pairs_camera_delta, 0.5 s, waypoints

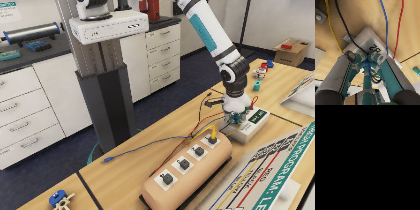R 318 55 766, 31 67 68, 77 -59 24, 9, tips 0 -15 148, 12 -3 148, 7 9 148, -6 8 147, -12 -3 147. Base. Camera 581, -6 -81 -58

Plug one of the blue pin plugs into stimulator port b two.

position x=+0 y=-2 z=+0 rotation rx=-0.4 ry=+0.2 rz=-0.3 grip=+2 thumb thumb_x=+0 thumb_y=-11 thumb_z=+0 index index_x=+8 index_y=-3 index_z=+1 middle middle_x=+5 middle_y=+7 middle_z=+1 ring ring_x=-5 ring_y=+7 ring_z=+1 little little_x=-8 little_y=-2 little_z=+1 | base forward=+0 left=+0 turn_left=+0.0
